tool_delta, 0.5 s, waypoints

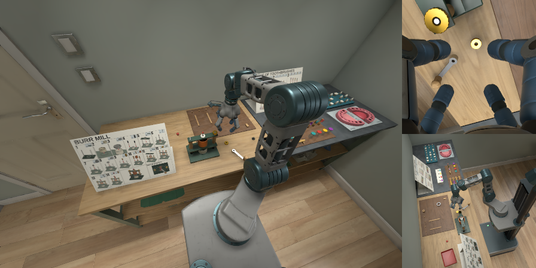R 140 544 522, 0 100 0, 79 0 61, 65, tips 0 -42 157, 43 0 157, 0 42 157, -43 0 157. Base. Head -15 50. Camera 1562, 0 77 64, 100 0 0

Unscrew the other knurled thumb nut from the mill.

R512448477500499620501t500500500i500500500m500499500r500500500 B500500500
